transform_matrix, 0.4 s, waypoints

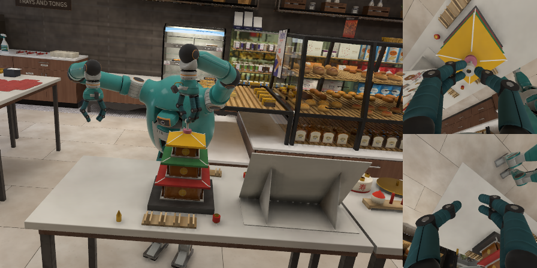R 472 -232 213, 0 0 -100, -85 53 0, 31, tips 0 -24 145, 12 23 146, -12 24 146. L 595 280 334, 1 6 -100, -42 -91 -6, 14, tips 0 17 145, 12 -14 146, -12 -15 146. Base. Camera 1713 694 678, -90 -29 -32, -33 94 8
right matrix: -0.526 -0.850 0.001 0.472 -0.850 0.526 -0.002 -0.232 0.001 -0.002 -1.000 0.213; gripper: 0.031; thumb: 0.000 -0.024 0.145; index: 0.012 0.023 0.146; middle: -0.012 0.024 0.146
left matrix: 0.908 -0.420 0.010 0.595 -0.420 -0.906 0.059 0.280 -0.015 -0.058 -0.998 0.334; gripper: 0.014; thumb: 0.000 0.017 0.145; index: 0.012 -0.014 0.146; middle: -0.012 -0.015 0.146
base: 0.000 0.000 0.000

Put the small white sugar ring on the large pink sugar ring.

right matrix: -0.526 -0.850 0.001 0.473 -0.850 0.526 -0.002 -0.232 0.001 -0.002 -1.000 0.213; thumb: 0.000 -0.025 0.145; index: 0.012 0.024 0.146
left matrix: 0.907 -0.420 0.010 0.595 -0.420 -0.906 0.058 0.279 -0.015 -0.057 -0.998 0.325; gripper: 0.000; thumb: 0.000 0.010 0.142; index: 0.012 -0.010 0.145; middle: -0.012 -0.009 0.144
